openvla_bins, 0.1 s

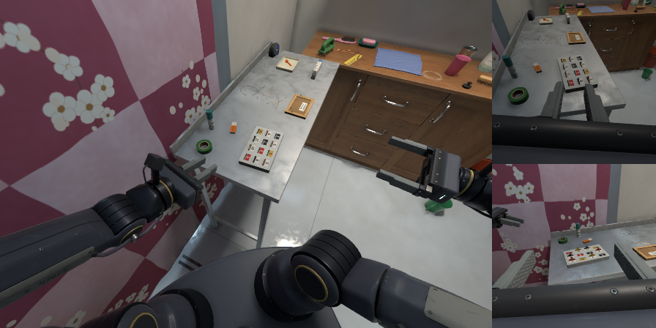R 336 -16 471, -82 -42 39, 57 -66 49, 110. L -100 3 512, 54 -42 73, 79 53 -29, 28. Camera 616, 0 -59 -81

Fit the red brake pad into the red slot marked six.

128 128 128 128 128 128 255 130 127 130 126 127 127 65
